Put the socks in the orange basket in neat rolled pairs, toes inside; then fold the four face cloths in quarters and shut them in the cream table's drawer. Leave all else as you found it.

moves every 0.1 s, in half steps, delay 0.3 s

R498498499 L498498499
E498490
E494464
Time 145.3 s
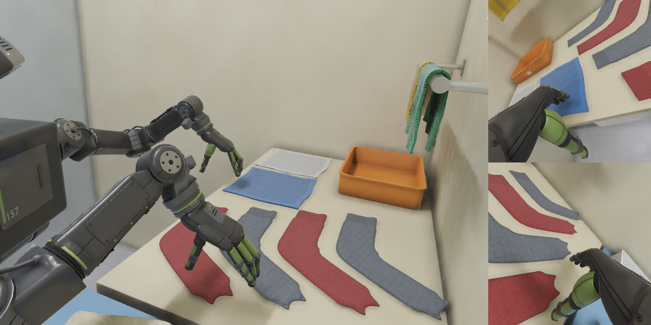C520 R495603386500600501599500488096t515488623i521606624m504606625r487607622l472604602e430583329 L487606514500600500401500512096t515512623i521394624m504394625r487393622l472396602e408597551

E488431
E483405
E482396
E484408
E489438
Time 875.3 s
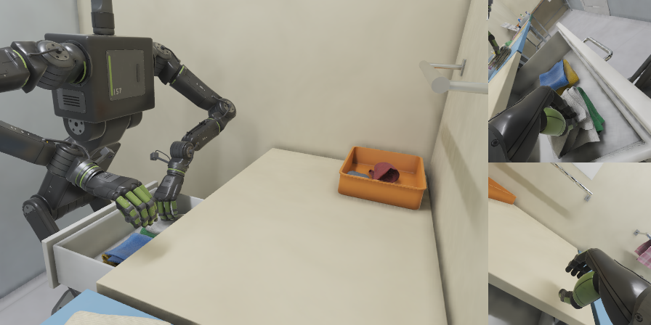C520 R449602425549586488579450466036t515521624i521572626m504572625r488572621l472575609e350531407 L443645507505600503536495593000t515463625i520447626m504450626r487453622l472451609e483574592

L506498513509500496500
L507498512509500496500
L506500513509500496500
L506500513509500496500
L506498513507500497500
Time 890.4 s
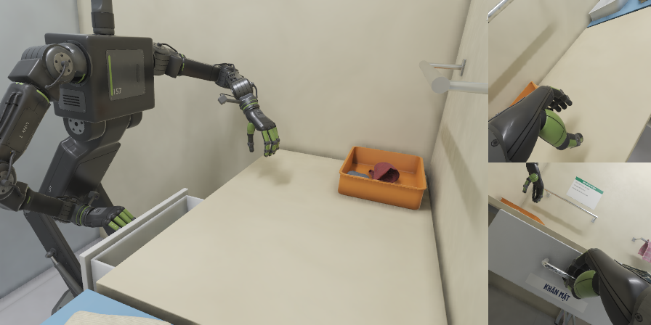C520 R428644478575565494562426474000t515546622i524549623m504544622r488547619l474556608e362584429 L519592529506600493434509575060t515491624i521416625m504416625r488415622l472413610e485543626

R553484477499500494500
R553484477499500492500i494491496
R552484479499502492500i494491495
R553484477497502493500i495489494
R551484478i497487493e527496493
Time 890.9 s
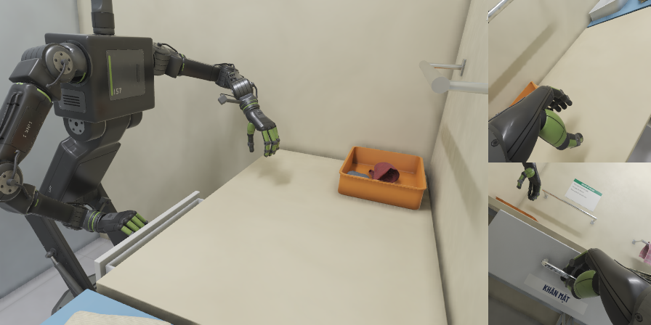C520 R439644473578562493559423475000t515546622i525548623m504544622r488547619l474556608e367584429 L519592529506600493434509575060t515491624i521416625m504416625r488415622l472413610e485543626

R548484479499500494500
R544484481499500494500m501496498
R539484483498502494500
R531484486
R525484491
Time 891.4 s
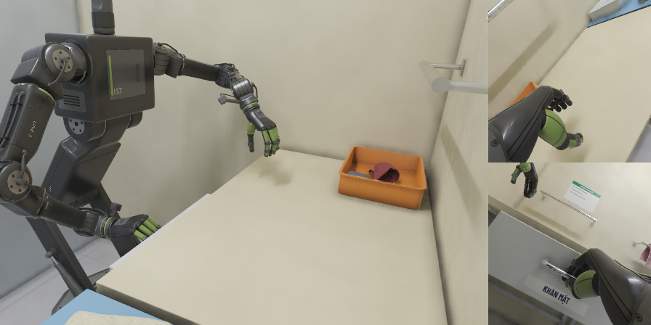C520 R448644470580559492556421477000t514546621i522550623m504544622r488547619l473556608e371584428 L519592529506600493434509575060t515491624i521416625m504416625r488415622l472413610e485542626

R519484494500500496500i497485492m499495497
R515484495
hold
hold
Rt507532481m501496498
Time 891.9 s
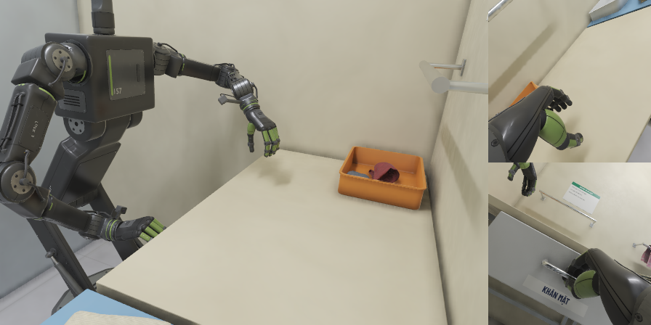C520 R453644468581557492554419477000t514546621i522551623m504544622r488547619l473556608e373585428 L519592529506600493434509575060t515491624i521416625m504416625r488415622l472413610e485542626

hold
R507490497t505521489i499493496m501502500r500505501l499503501
R504494500t502498499i500506500m499513502r500510502l499508501
R504494500t501482503i501515502m500522504r500519502l499512501
Rt501478504i500514502m499518504l499510500
Rt500481503m500511502r500507500l500506500
Rt500493501m500511502r499508501
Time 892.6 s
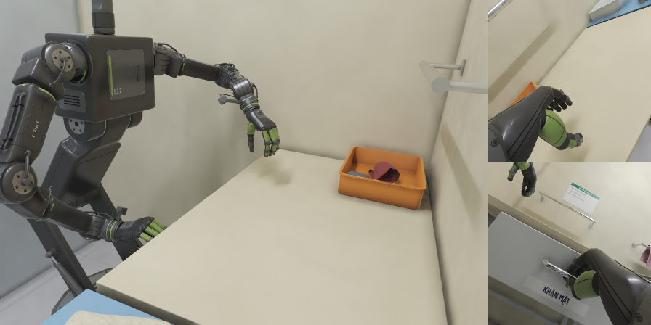C520 R453644468582556491553418477000t515542622i522558624m503555623r488558621l472564610e374585429 L519592529506600493434509575060t515491624i521416625m504416625r488415622l472413610e485542626

Rt500499500m501511502r499508502
Rm501512502r499508502
Rm500511502
R507496495m500510502r500507502
Rm500510502
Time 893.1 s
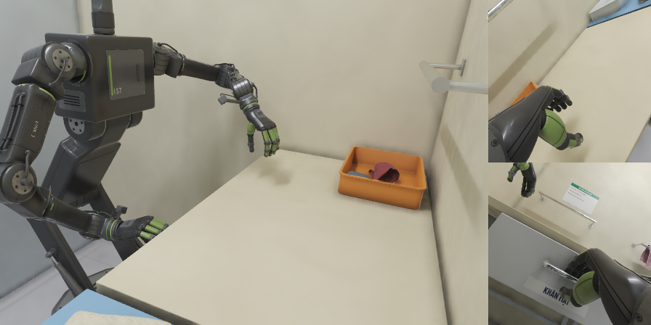C520 R452644468582557491554419477025t515526625i521567626m504563624r488565621l472569610e373585429 L519592529506600493434509575060t515491624i521416625m504416625r488415622l472413610e485542626

Rr500507501
Rm499509503
Rr499507501
hold
R512496493
R518496490
R519496489r499505502
R519496489m499507502
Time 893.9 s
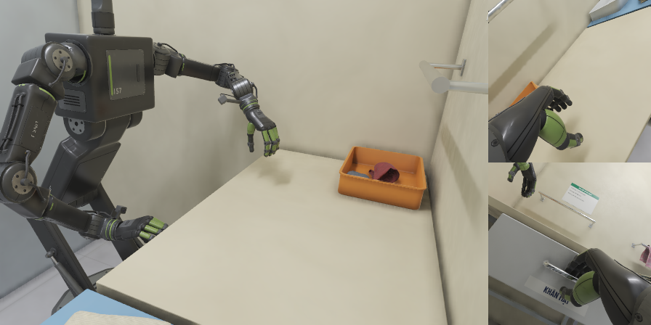C520 R452644468582557491554419477027t515526624i521567626m504568625r487569621l472569610e373585429 L519592529506600493434509575060t515491624i521416625m504416625r488415622l472413610e485542626

R519494489
R521496489
R521496489r500505501
R519496488m499506501
R519496489
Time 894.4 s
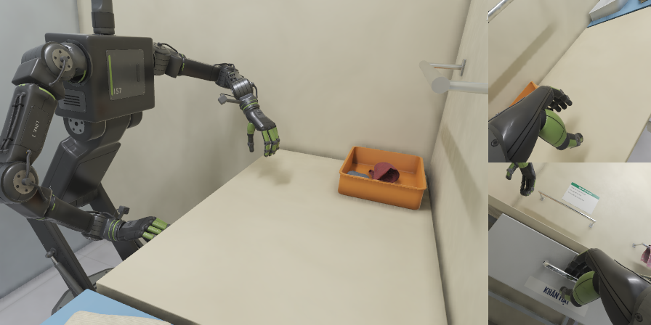C520 R455644468582557491554419477027t515526624i521567626m504568626r487568622l472569610e374585429 L519592529506600493434509575060t515491624i521416625m504416625r488415622l472413610e485542626

R519496489r500505501
R519496489r500505501
R518496490
Rr500504501
R507496495m500505501
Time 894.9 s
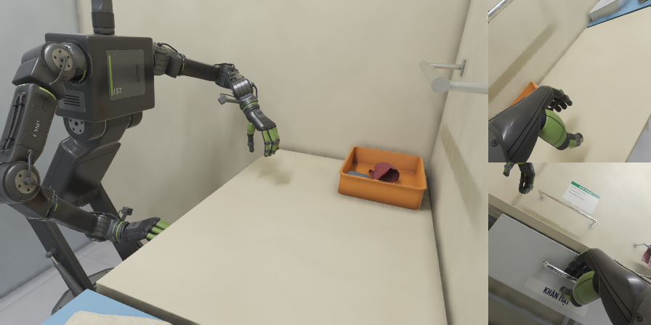C520 R458644466582557491554419477027t515526624i521567626m504568625r488568622l472569610e376585429 L519592529506600493434509575060t515491624i521416625m504416625r488415622l472413610e485542626

Rm500504501
Rr500502500
Rm500503501
R508496494
R510496493m501503501r499501500
R511498495m501503501
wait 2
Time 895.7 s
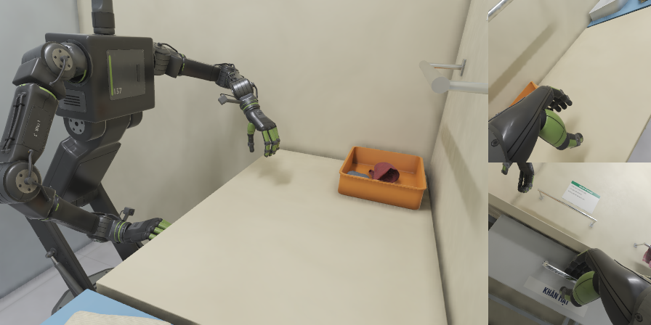C520 R459644465582557491554419477027t515526624i521567626m504568626r488569622l472569610e376585429 L519592529506600493434509575060t515491624i521416625m504416625r488415622l472413610e485542626

R511498495m500504501
R515498494501500502500r500502501
hold
Rm499505502
hold
Rm499506502r500504502
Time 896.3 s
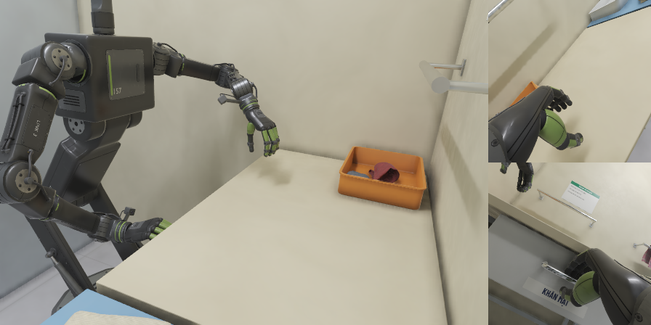C520 R460643465582556491553419477026t515526624i521567626m505566625r488567621l472569610e376585429 L519592529506600493434509575060t515491624i521416625m504416625r488415622l472413610e485542626

hold
Rm499507502
R510502493t500497500i500503500m499510502r500508501l500503500
R504500498m499511502r499509501
R495496504m499511502r499509501
R486486508m499510501r500508501
R478480510e493488488
R472478512m500501500r500498500
R471476513m501494499r500495499
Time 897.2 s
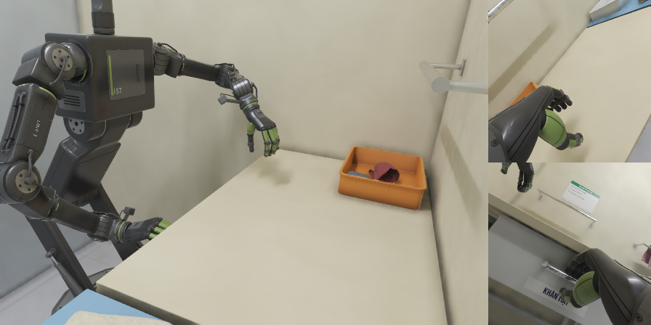C520 R459643466582556491553419477033t515523624i521570626m503573626r487574622l472572610e375585428 L519592529506600493434509575060t515491624i521416625m504416625r488415622l472413610e485542626

R469478514m501493499r500495499
R472480510
R483486507
hold
R498498501
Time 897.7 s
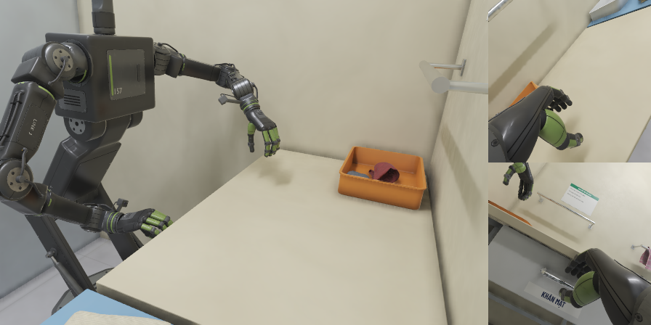C520 R453638468582557491554419477034t515523624i521570626m504573626r487572622l472572610e372582426 L519592529506600493434509575060t515491624i521416625m504416625r488415622l472413610e485542626

hold
Rt500494500i500506500m500505500r500506500l500507500 Lt500505500i500494500m500495500r500494500l500497499
R496496500t500482500i500518500m500517500r500514500l500518499 L496498502t500517500i500483500m500483500r500485499l500487495
R491494500501500502500t500472500i500528500m500526500r500525501l499523496 L496498502499498498500t500520498i500481499m500479500r500483500
R485490500500502504500t500472498i500528498m500525500r500524500l500520494 L493496505i500487499l500488494
R478484501501502506500m500518499r500517499l500512495 L492494508499498498500i500494499r500493500
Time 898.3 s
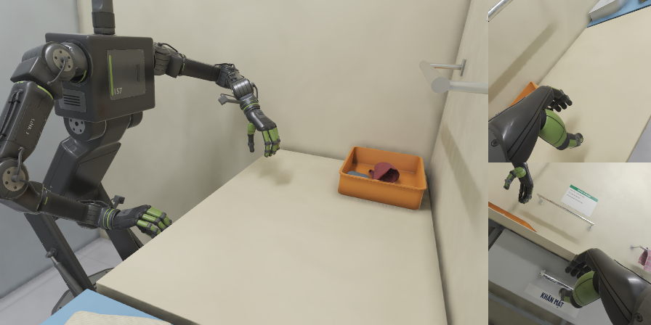C520 R451636469582557491554419477040t515520625i521574626m504574626r487575622l472577610e371582426 L519592529506600493434509575067t515494625i521412625m504412625r488411622l472410609e485542626

R474478500501502506500r500511499l500506497 L491494510499498498500t500502500r500496500
R469476498500504509500l500504498 L490494511497498497500
R468472496500504511500 L488494512497496497500
R468470496502504510500m500501500 L488494512497496497500
R471470493502504510500 L488494512497498497500
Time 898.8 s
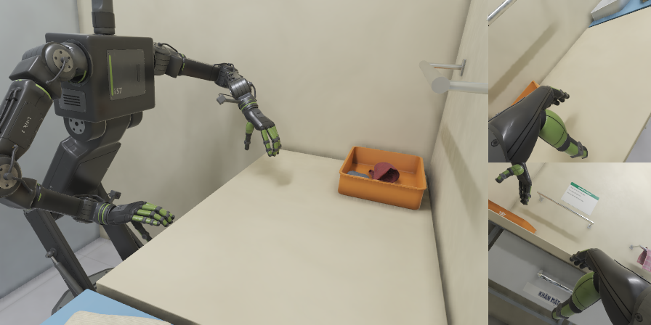C520 R446633469579560490557421476096t515489623i522606624m504605625r487604622l472602604e368579423 L518591530507599493433510574096t515512623i521394624m504394625r488394622l473398603e484542627

R473470492500504511500 L489494514497498497500
R478470490500504511500 L488494512497496497500
R482470488500504511500 L488494512498496496500
R485470485501504508500 L490494511498496496500
R487468484501504508500 L490494511497498497500
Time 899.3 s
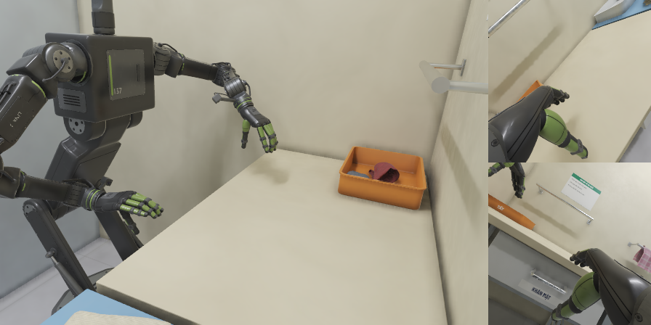C520 R438625467571569488564428473096t515488623i522606624m504606625r487607622l472604602e361571418 L515590534510599489431515571096t515512623i521394624m504394625r488394622l473398603e480542632

R490468482500504509500 L490494513496498495500
R492468482499502507500 L489494514497498497500
R493468479500502504500 L489494514497496497500
R493468479500502504500 L490494511497496497500
R493468479501502506500 L490494511497496497500
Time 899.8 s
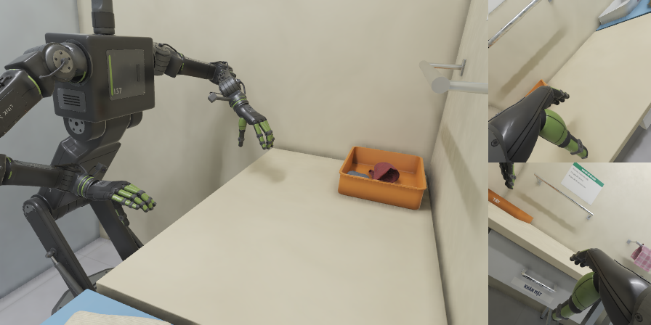C520 R434618463565575486569434470096t515488623i522606624m504606625r487607622l472604602e358564415 L513589536514598487430519569096t515512623i521394624m504394625r488394622l473398603e477541635

R493468479501502506500 L488494512497498497500
R496466476498504505500 L488496512497498497500
R499468477498504505500 L490496511498496496500
R498472479500502504500 L491496510498496496500
R499478483500502504500 L494496507
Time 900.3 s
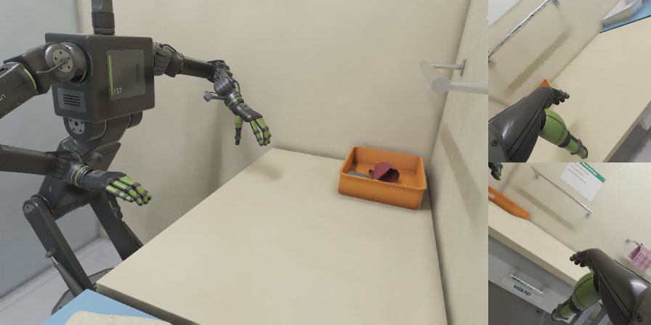C520 R432609457560578485572438469096t515488623i522606624m504606625r487607622l472604602e354552410 L510588540517597484429523566096t515512623i521394624m504394625r488394622l473398603e473540640

R500486489 L496496506
R501492493 L497498503498500501500
R500496496500500500500
hold
hold
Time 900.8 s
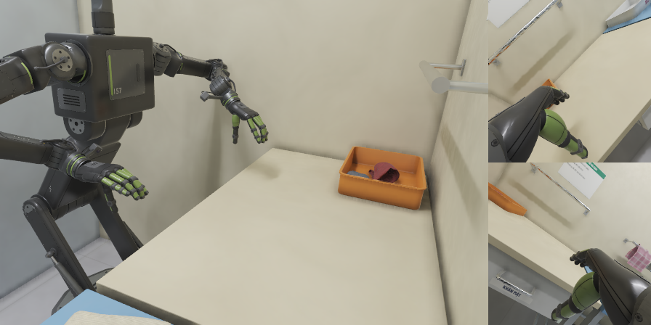C520 R432604452557580483574441468096t515488623i522606624m504606625r487607622l472604602e352545409 L508587542519597483428526564096t515512623i521394624m504394625r488394622l473398603e471539642

hold
hold
L500498500
hold
hold
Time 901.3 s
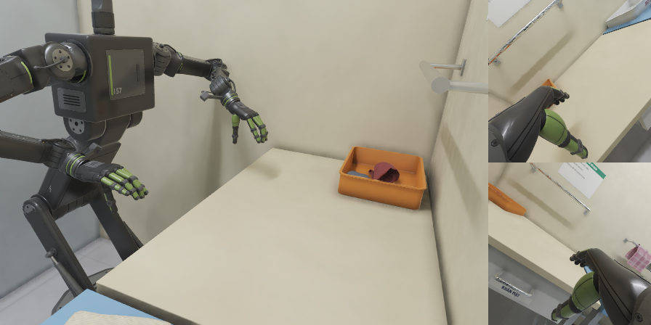C520 R432604452557580483574441468096t515488623i522606624m504606625r487607622l472604602e352545409 L508587542519597483428526564096t515512623i521394624m504394625r488394622l473398603e471539642

hold
hold
hold
hold
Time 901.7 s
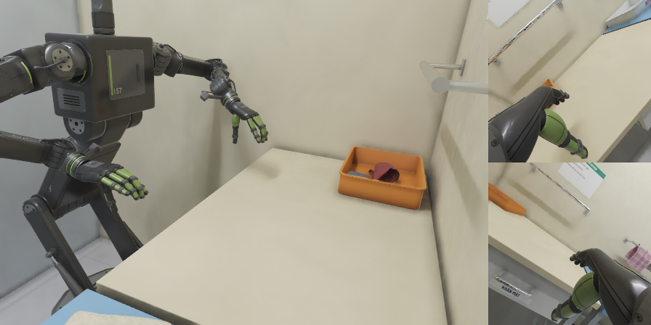C520 R432604452557580483574441468096t515488623i522606624m504606625r487607622l472604602e352545409 L508587542519597483428526564096t515512623i521394624m504394625r488394622l473398603e471539642

hold
hold
hold
hold
hold
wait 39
done
